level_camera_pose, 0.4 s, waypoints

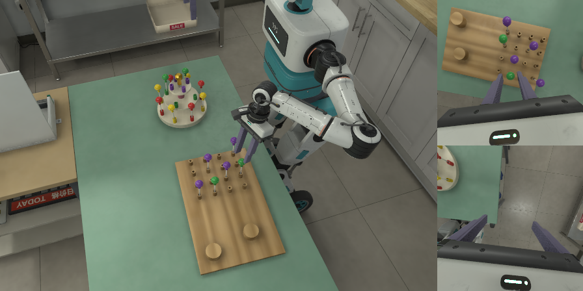R -130 916 1494, 0 100 0, -29 0 96, 128. L 81 1008 748, -21 97 -15, -59 0 81, 40. Base. Camera 1148, 0 79 62, 100 0 0
R467729623500600500471500596128 L520752437479597485441500581040 B500500500

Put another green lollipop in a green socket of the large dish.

R467729624 L520763437479597485442500582040
